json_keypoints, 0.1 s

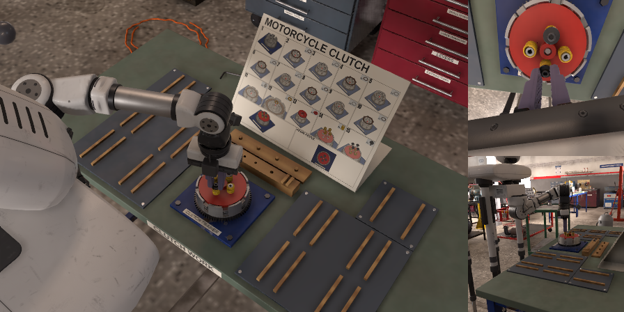R 574 -2 100, 0 1 -100, 38 -93 0, 14. Base. Camera 34 -474 1026, 51 40 -76, 62 -79 0
{"arm": {"points": [573.5, -2.3, 220.1, 567.6, 13.8, 100.1, 580.3, -17.3, 100.0]}, "base": [0.0, 0.0, 0.000]}

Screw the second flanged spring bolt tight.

{"arm": {"points": [573.4, -1.6, 220.8, 560.8, 9.2, 100.8, 586.8, -12.1, 100.9]}, "base": [0.0, -0.1, 0.000]}
